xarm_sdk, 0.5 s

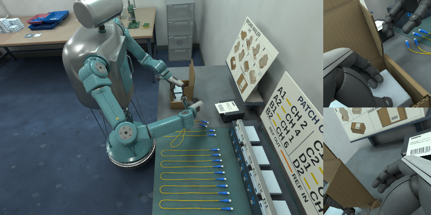R 518 -154 919, -30 88 -37, 95 26 -17, 42, tips 15 18 124, 21 75 125, 4 76 125. L 453 -63 861, 5 -39 -92, -99 9 -9, 29, tips 16 -25 124, 21 -69 125, 4 -68 125. Base. Camera 416 -858 1621, -7 68 -73, 100 2 -7
right.set_servo_cartesian([517.9, -154.3, 919.2, -155.0, -66.0, 82.0])
right.set_gripper_position(374)
right.move_thumb(14.9, 18.3, 123.8)
right.move_index(21.0, 75.5, 125.1)
right.move_middle(4.5, 75.7, 125.2)
left.set_servo_cartesian([452.9, -63.1, 860.6, -174.7, -22.3, -97.0])
left.set_gripper_position(259)
left.move_thumb(15.8, -24.7, 124.3)
left.move_index(20.8, -69.4, 125.2)
left.move_middle(4.0, -68.5, 124.8)
base.move(0.0, 0.0, 0.0)

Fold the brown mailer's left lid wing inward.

right.set_servo_cartesian([482.7, -152.5, 916.1, -154.9, -65.8, 82.2])
right.set_gripper_position(301)
right.move_thumb(14.9, 21.8, 123.8)
right.move_index(21.0, 72.0, 125.1)
right.move_middle(4.5, 71.1, 125.2)
left.set_servo_cartesian([447.3, -56.0, 871.3, -176.0, -21.8, -96.4])
left.set_gripper_position(401)
left.move_thumb(12.3, -15.6, 124.0)
left.move_index(20.8, -74.9, 125.2)
left.move_middle(3.4, -78.8, 126.8)
base.move(0.1, -0.1, 0.0)
